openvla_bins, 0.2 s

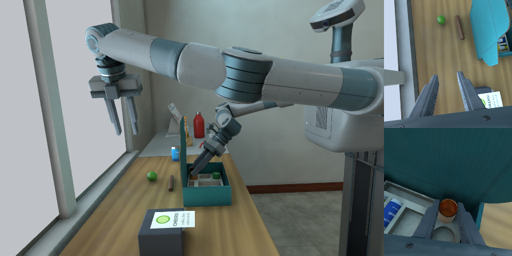R 4 190 1009, -66 75 -4, -24 -16 96, 36. L -197 5 696, 5 84 54, 100 -5 -3, 40. Base. Camera 1248, -5 -98 -18

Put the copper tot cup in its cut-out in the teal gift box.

128 132 129 128 128 128 61 128 128 128 128 128 128 80 128 128 128
